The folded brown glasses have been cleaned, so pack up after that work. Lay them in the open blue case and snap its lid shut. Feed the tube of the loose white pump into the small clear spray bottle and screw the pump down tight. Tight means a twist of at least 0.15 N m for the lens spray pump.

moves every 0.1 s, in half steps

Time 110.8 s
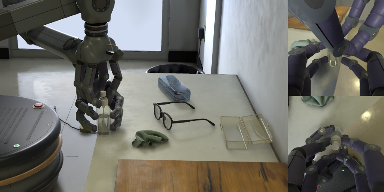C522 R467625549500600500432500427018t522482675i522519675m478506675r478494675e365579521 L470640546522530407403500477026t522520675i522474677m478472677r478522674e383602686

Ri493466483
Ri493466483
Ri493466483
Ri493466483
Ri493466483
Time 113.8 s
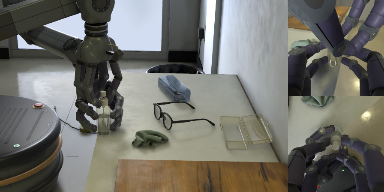C522 R467625549500600500432500427018t522482675i522519675m478506675r478494675e365579521 L470640546522530407403500477026t522520675i522474677m478473677r478522674e383602686

Ri492466483
Ri492466483
Ri492466483
Ri492466483
Ri492466483
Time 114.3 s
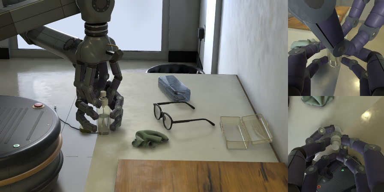C522 R467625549500600500432500427018t522482675i522519675m478506675r478494675e365579521 L470640546522530407403500477026t522520675i522474677m478473677r478522674e383602686

Ri492466483
Ri492466483
Ri492466483
Ri492466483
Ri492466483
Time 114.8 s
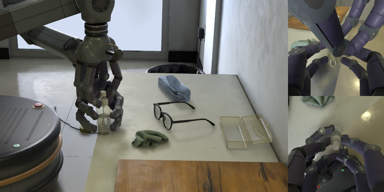C522 R467625549500600500432500427018t522482675i522519675m478506675r478494675e365579521 L470640546522530407403500477026t522520675i522474677m478473677r478522674e383602686

Ri492466483
Ri492466483
Ri492466483
Ri492466483
Ri492466483
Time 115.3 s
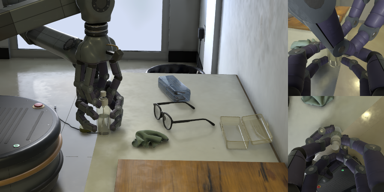C522 R467625549500600500432500427018t522482675i522519675m478506675r478494675e365579521 L470640546522530407403500477026t522520675i522474677m478472677r478522674e383602686

Ri492466483
Ri492466483
Ri492466483
Ri492466483
Ri492466483
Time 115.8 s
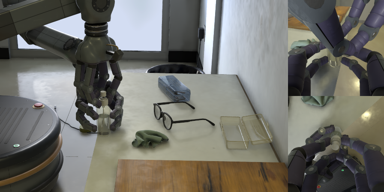C522 R467625549500600500432500427018t522482675i522519675m478506675r478494675e365579521 L470640546522530407403500477026t522520675i522474677m478472677r478522674e383602686

Ri492466483
Ri492466483
Ri492466483
Ri492466483
Ri492466483
